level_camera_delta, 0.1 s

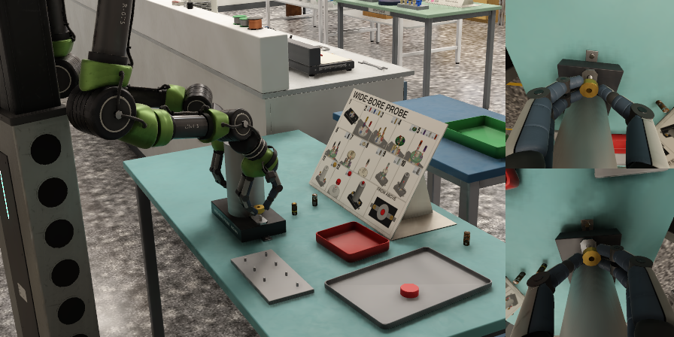R -16 671 1565, -5 99 11, -91 0 -41, 19, tips 0 -18 145, 12 18 147, -12 19 146. L -86 670 1730, 5 99 -12, 91 0 40, 19, tips 0 19 145, 12 -17 146, -12 -17 146. Base. Camera 1511, -2 34 94, 100 5 0

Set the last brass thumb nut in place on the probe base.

R501500500500500500486t500510497i500491496m500493498 L501500499500500500485t500491497i500508497m500508497 B500500500
